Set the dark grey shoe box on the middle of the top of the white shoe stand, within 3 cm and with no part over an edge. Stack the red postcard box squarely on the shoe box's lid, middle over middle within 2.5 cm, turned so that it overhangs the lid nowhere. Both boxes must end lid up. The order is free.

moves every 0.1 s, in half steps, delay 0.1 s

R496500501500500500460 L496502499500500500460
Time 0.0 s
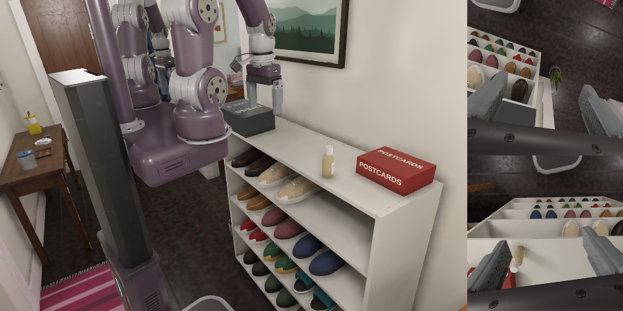C526 R518569465500600501438499578094e484460428 L423572578500600501437499578094e416468528

R500502500500500500460 L502504499500500500460
R505506497500500498460 L512506495500500498460
R516508493503502497460 L527510488501502496460
R529512490505502497460 L544514479501502494460
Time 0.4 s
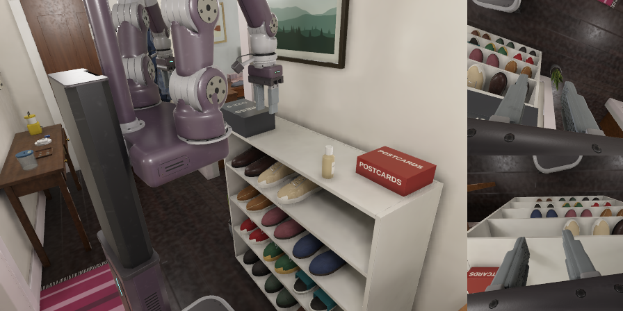C526 R519570464501600501438499578045e484460428 L425572578500600501437499578045e417468527

R542518485505502495484 L564516472504502493484
R552522481506504493500 L582520466504504491500
R558524479508504494500 L592524460503504488500
R561524477508504494500 L594524460503504488500
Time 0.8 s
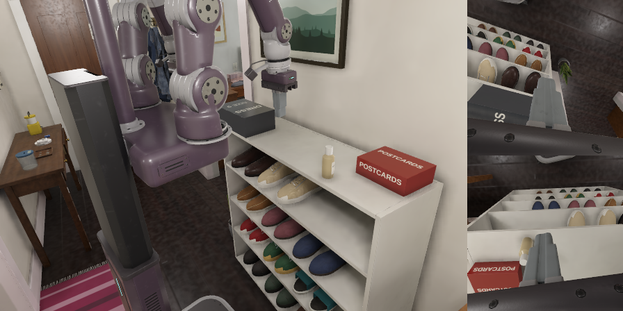C526 R530574460504600506440497580000e490462429 L442576571505600504439500580000e422467525

R563524478506502493500 L594524460503504488500
R560524479506502491500 L594524460503504488500
R560524479506504491500 L592524460503504488500
R563524478506504491500 L594524460503504486500
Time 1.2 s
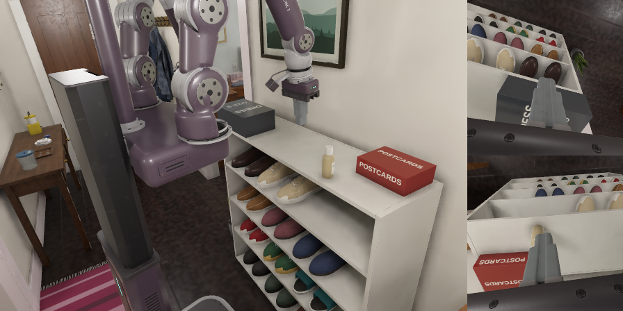C526 R545579455508599512441496581000e499465430 L463581562512599506442502581000e431468523

R563524478508504492500 L594524460503504486500
R563524478508504494500 L594524458503504486500
R563524478506504493500 L592524458503504488500
R563524478506502491500 L592526460503504488500
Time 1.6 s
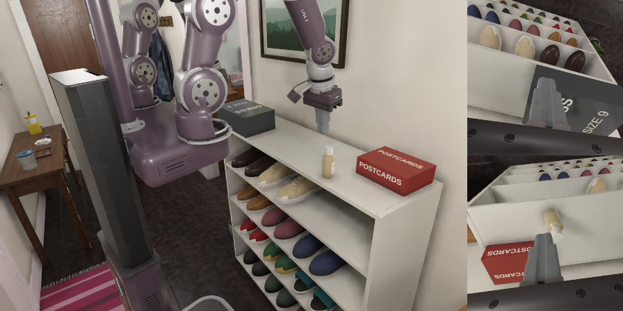C526 R560585450513598517443494582000e510470428 L485586552520598509444504583000e441471521

R560522479508502492500 L590526459503506488500
R561524477508504492500 L592524460
R561524477506504491500 L592524460499504494500
R561524477506504491500 L594524458497506493500
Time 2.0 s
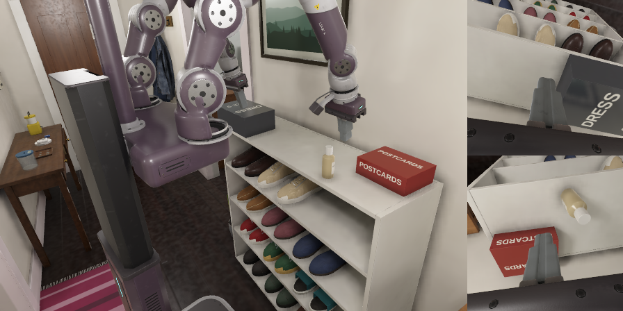C526 R575590445519596522445492583000e519476425 L506591543525596510447505585000e454476518

R562524480508502494500 L594522458498506491500
R560524479508502494500 L592522458500506490500
R561524477506504491500 L594524458502504490500
R561524477506504491500 L594522460503504488500
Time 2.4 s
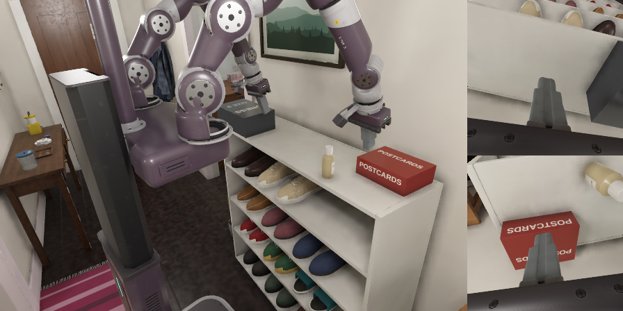C526 R588594441522594526446490583000e528484421 L525595535529595508451508587000e466483514

R561524477508502492500 L594522460501506488500
R560522479508502492500 L594522460501506488500
R558522479506504491500 L594522460503504486500
R558524479506504491500 L596520461504504484500
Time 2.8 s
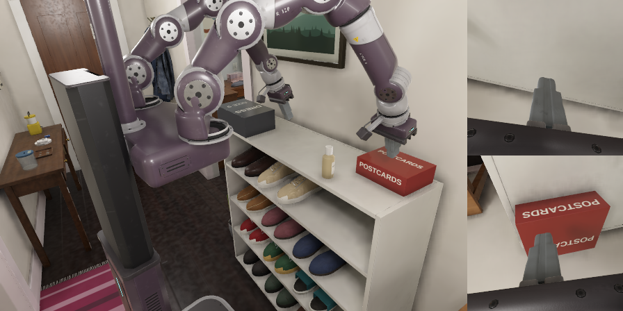C526 R605600435529591530447489584000e536494417 L549601524537592509455510589000e477493509

R561522477506502491500 L594520460504506482500
R558522479506502491500 L593520462507506481500
R550520481506502491500 L584518466507504481500
R541516485506502493500 L568514471506504483500
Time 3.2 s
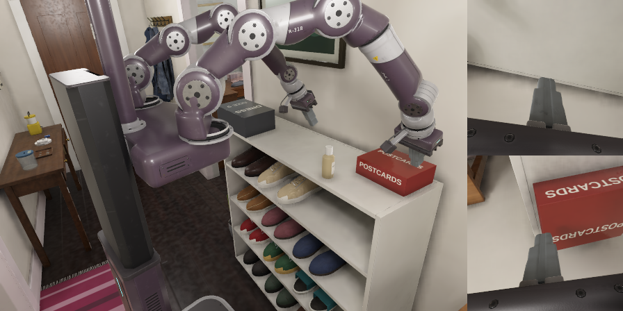C526 R619605430534588534448488584000e543505413 L571605515548587510459512591000e486506503

R529510490503502495500 L546508478505504487500
R515504495503502495500 L526504486
R502502499 L510502494501500496500
hold
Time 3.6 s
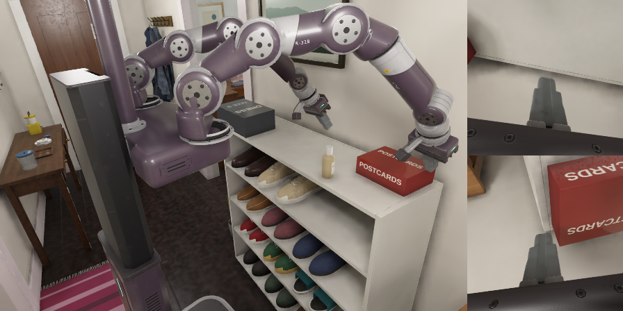C526 R626608427537586536449487585000e547512411 L581607511554584511462512592000e490515499

L494500501
hold
hold
R495506503 L494502501
R497514505 L496504501
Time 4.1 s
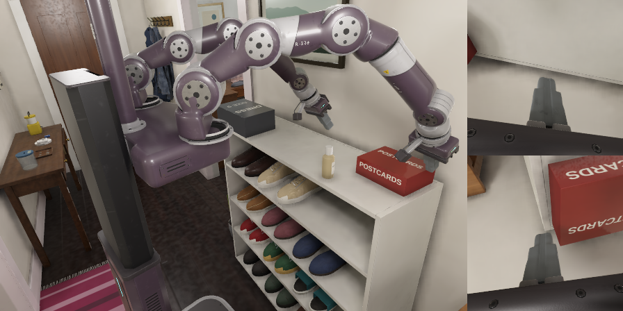C526 R626608427537586536449487585000e547512410 L581607511554583511462512592000e491516499

R498530510 L498510501
R503548515 L498514501
R501554521 L498518501
R498546524 L498518501
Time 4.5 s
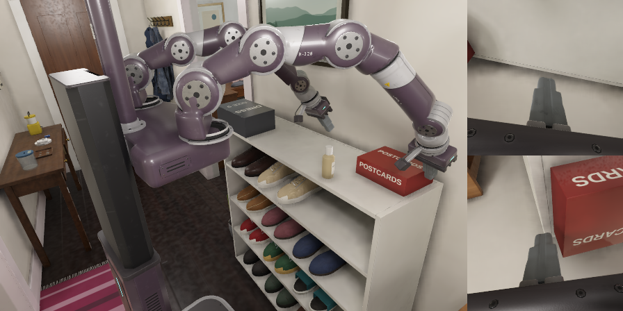C526 R628616430537586536448487585000e549519411 L583610511554583511462512592000e491519499

R490530524 L496514501
R479512528 L496510501
R470498538 L496510499
R461496551 L496514499
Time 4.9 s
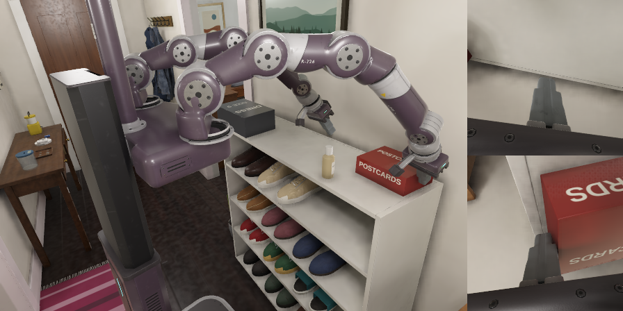C526 R628622435537586535449487585000e550525414 L584613511554583511462512592000e492522499

R457498562 L496516501
R454500565500498500500 L495518503
R453498567 L496518501
R451498569 L496516501
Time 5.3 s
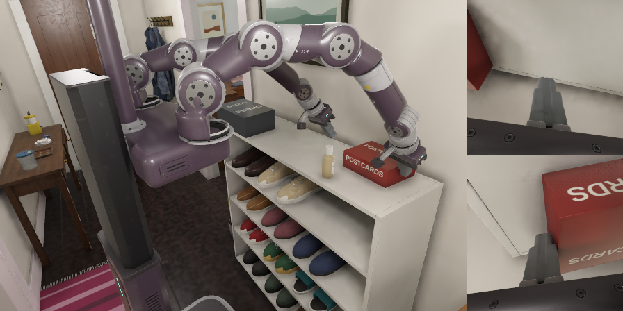C526 R621622446537586535448488585000e547521422 L585617511554583511462512592000e493527499

R452498565 L496514499
R455500561 L494516501
R462500549 L494510501
R472498532 L492506500
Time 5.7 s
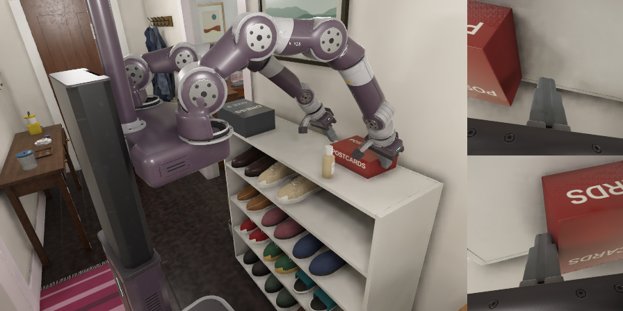C526 R612622462537586535448487585000e543518431 L586621511554583512462512592000e494532499

R479498518 L490502500
R486500505
L488498499
hold
hold
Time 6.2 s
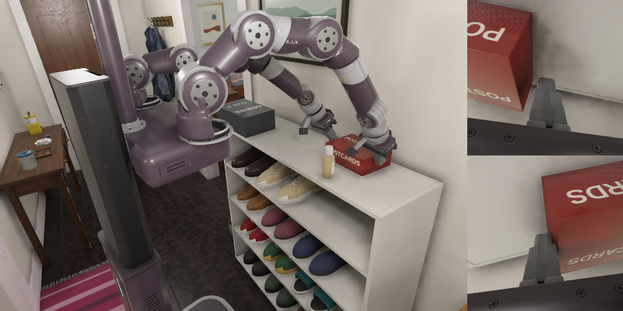C526 R610622466537586536448487585000e542518434 L587622511554583512462512592000e494534499

hold
hold
R488498499 L485496501
R486498499
L485498501
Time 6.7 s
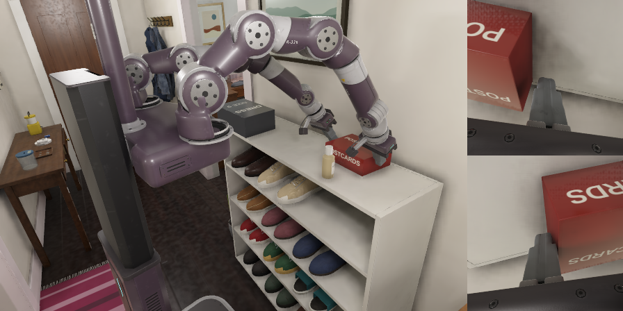C526 R610622466537586536448487584000e542518434 L587622511554583511462512592000e494534499

hold
L488498499
L488498497
L492498492
R487502501500502500500 L495498488
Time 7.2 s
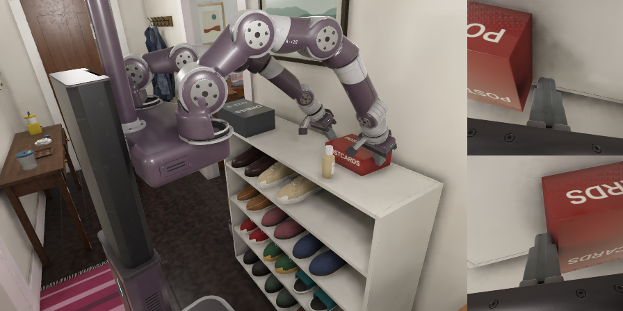C526 R610622466537586536448487584000e541518434 L587622511554583511462512592000e494533499

R487502503 L496500483500502500500
R485502505 L496498481
R486502505 L496498483
R486500505 L493496486
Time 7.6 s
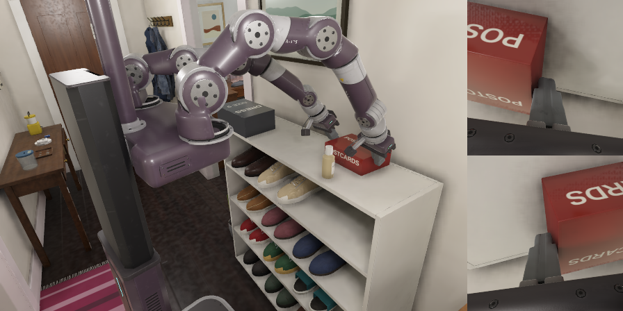C526 R610622466537586535449487585000e541518434 L589622508554584511463512592000e494536497

R484494507 L491490488
R484484508 L490480491
R481466512502500499500 L488462497
R478450515 L483444502
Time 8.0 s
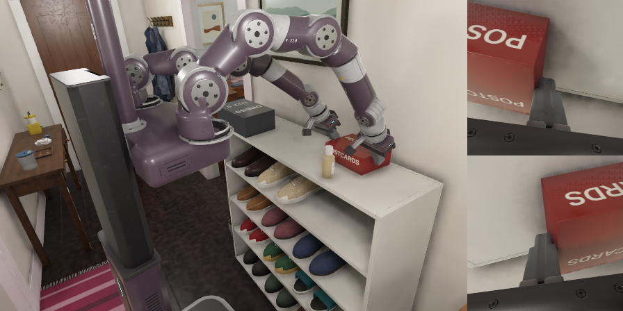C526 R610621466537586534449488585000e541516434 L589621507553584511463512592000e494536497

R475434519e510460509 L481428504e502512499
R477424521 L482420506
R476422523 L482414508
R478424522 L484418507
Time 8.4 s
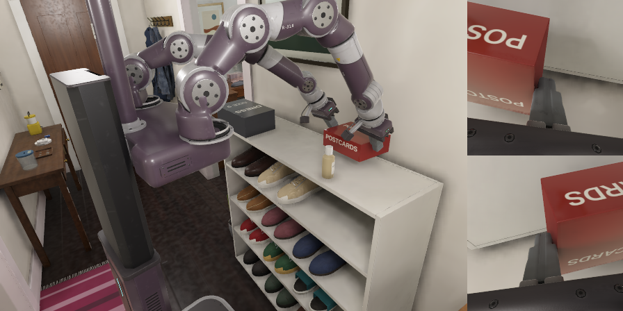C526 R608610468538586534450488586000e538504435 L587610509554584511463512592000e491525498

R481434520 L486430505
R484448517 L489446502
R486464515 L492460498
R487478511 L493476496
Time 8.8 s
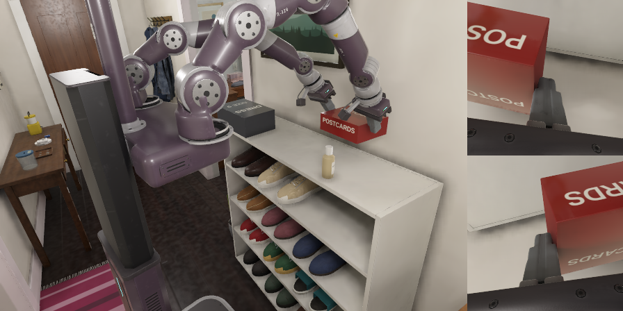C526 R605594471538586534450488586000e533493436 L585594512554583512463511592000e487513499

L495488495
Le525518500
L496494493499500498500
hold
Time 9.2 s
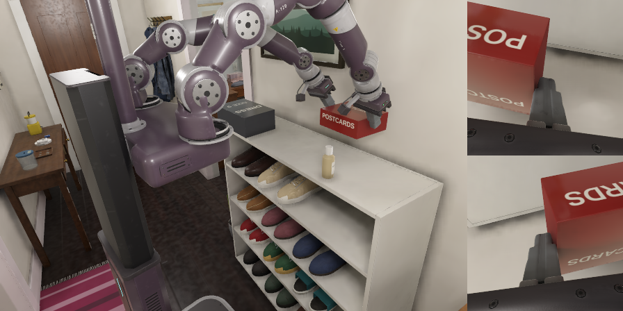C526 R605591471538586534450488586000e532491436 L585591513554583512462511592000e487511499

hold
R482498516 L487494501
R473498527 L479494511
R459498542 L467494527
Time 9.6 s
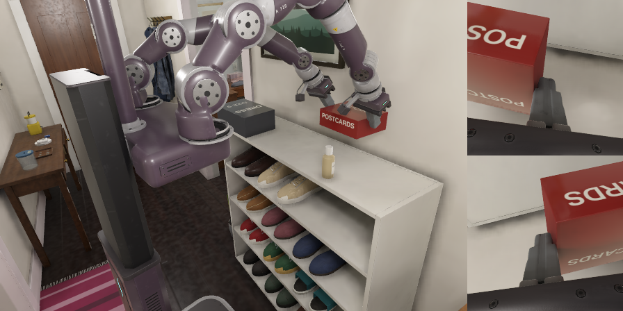C526 R604591472538586534450488585000e532491436 L584591513554583512462511592000e486510499

R447498557 L455496543
R434498573502498500500 L443496559
R423500583502496500500 L432496570
R422498588502496499500 L427496575498498500500
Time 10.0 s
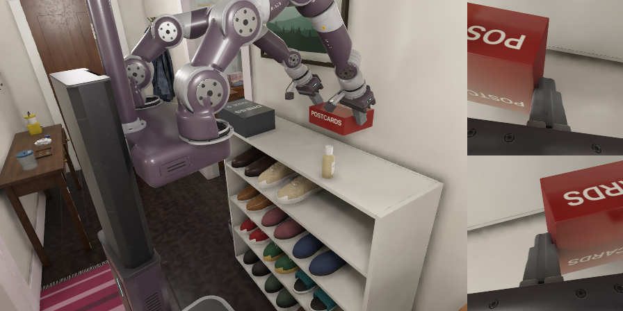C526 R596591483537586534450488586000e527489442 L575591524554583512462511592000e481505505

R424498589 L425498575
R430498580 L433498566
R437498574 L441498558498500500500
R450496566 L448500547
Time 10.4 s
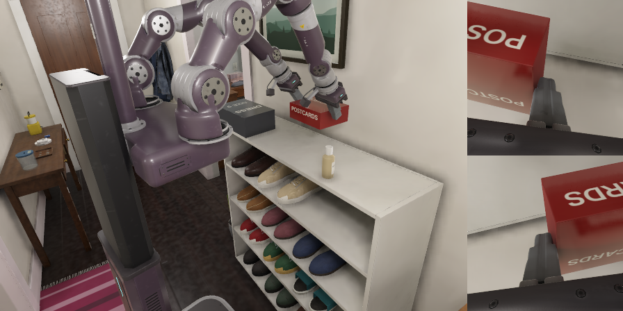C526 R581591500537586534449488585000e520487453 L560591541554583513461511591000e473500514

R461494554502496499500 L459500534
R464492547504496501500 L469500519498500500500
R455498543 L472500514
R454508530501498502500 L475500511
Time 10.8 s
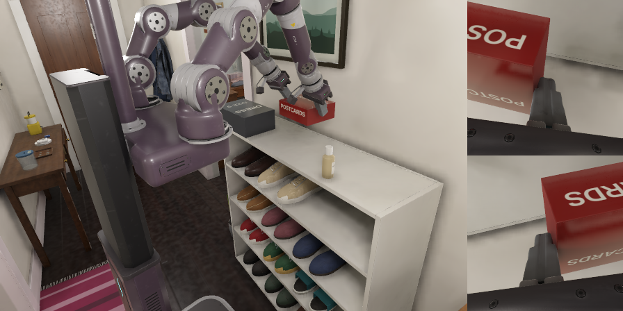C526 R573591510537586536448487584000e517486459 L552591551554583514460511591000e468499518

R463506524500496502500 L475502511
R473500527500498502500 L479500511
R473496535e505524514 L473500518e507518514
R458494558500498500500e488526524 L455500541
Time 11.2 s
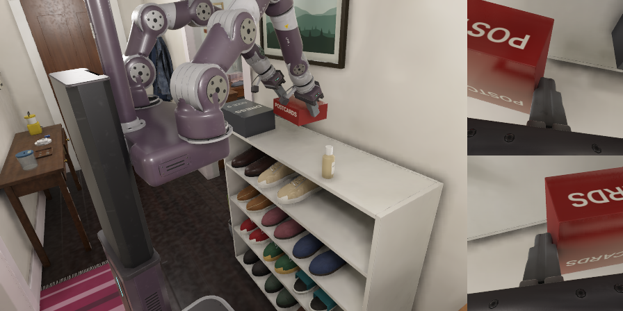C526 R567593514536586536447487584000e515486463 L547591555553584513460511591000e465499520

R429490582e473526535 L433502564497498497500
R406486601e464524549 L424494581
R396502603e462534555 L419502584
R412508586500498500500e473538547 L421502584500498498500
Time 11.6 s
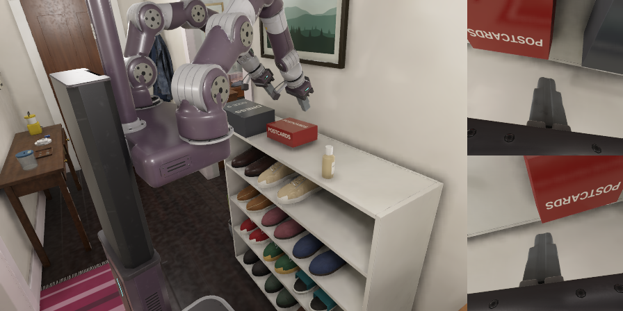C526 R559590529536586536447487584000e508489469 L537590568554583513460512591000e457501526

R424508577e478540542 L425502581
R429504576502498499500e476542540 L426502577
R428502578e476548540 L426500579
R428502580500498500500e476554540 L424502581500498500500
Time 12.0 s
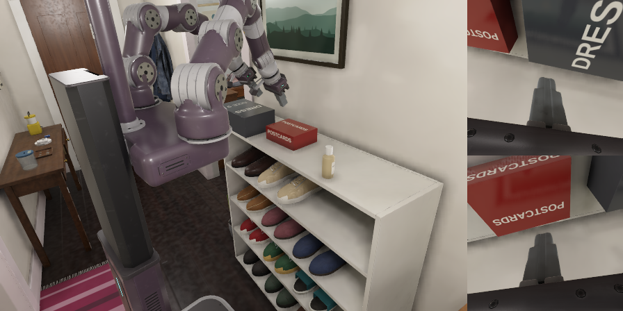C526 R542591549536586537446487583000e498495479 L521591587555583513460513591000e449503535

R427502582e476560540 L421502582
R427502582502498499500e476566540 L424502581502498500500
R430502578502498499500 L426502577502498500500
R439502568 L435502567
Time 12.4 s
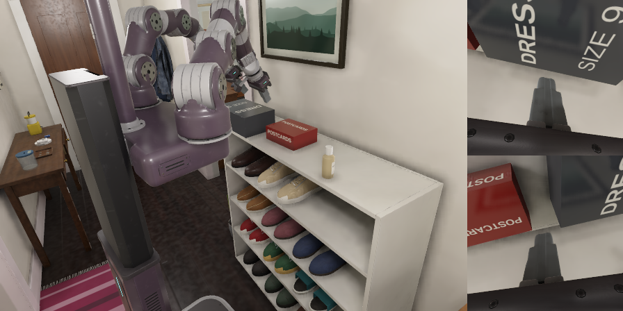C526 R527591567536586537445488583000e489506487 L505591605555583513459513590000e442507545

R450502556 L448502554500498500500
R466502539 L463502536
R478500522500498500500 L477500521
L488500507
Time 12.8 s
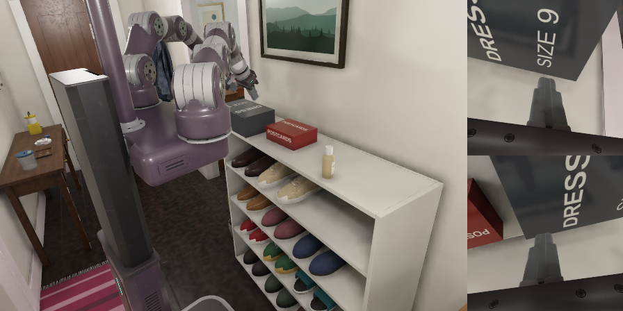C526 R516591580536586537445487582000e483520493 L494591618554583514458513590000e437512552

R494500499
hold
hold
hold
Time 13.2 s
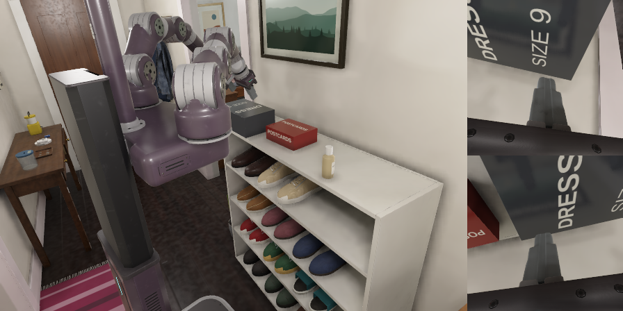C526 R515591581535586537444487582000e482522494 L493591619554583514458512590000e436512552

hold
hold
R503502488501500496500 L500502492
R514504477500500492500 L506504483500498502500
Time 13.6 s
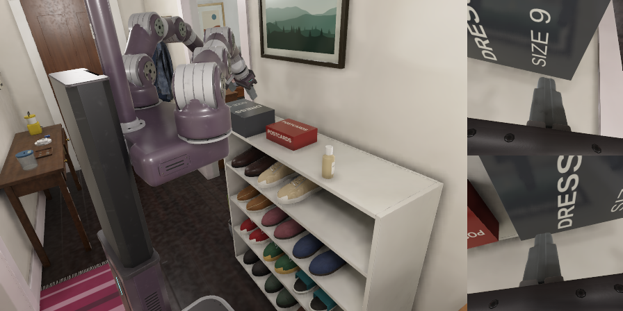C526 R515591581536586538444487582000e482522494 L493591619554583514458512590000e436512552

R528506459497500487500 L518506469499498504500
R540508444495498485500 L529510457499498506500
R551510430497494485500 L538512443498498508500
R560510420500490490500 L544512434498498508500
